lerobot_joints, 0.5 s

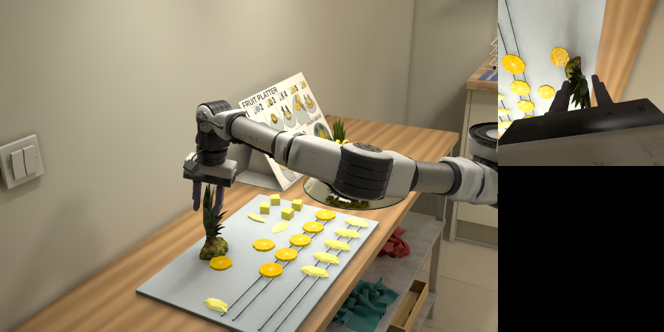R joints -63 106 89 77 80 87 -123, 816 242 144, 14 5 -99, 94 30 15, 40. Torso joints 611. Base. Camera 128 1129 718, 50 -78 -39, -85 -52 -4
{"j1.pos": -62.7, "j2.pos": 105.8, "j3.pos": 89.3, "j4.pos": 77.2, "j5.pos": 79.6, "j6.pos": 87.2, "j7.pos": -122.9, "grip.pos": 36, "t1.pos": 610.6, "forward.pos": 0.0, "left.pos": 0.0, "turn_left.pos": 0.0}

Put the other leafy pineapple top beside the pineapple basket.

{"j1.pos": -62.7, "j2.pos": 105.8, "j3.pos": 89.3, "j4.pos": 77.2, "j5.pos": 79.6, "j6.pos": 87.2, "j7.pos": -122.9, "grip.pos": 31, "t1.pos": 610.6, "forward.pos": -0.1, "left.pos": 0.1, "turn_left.pos": 0.0}
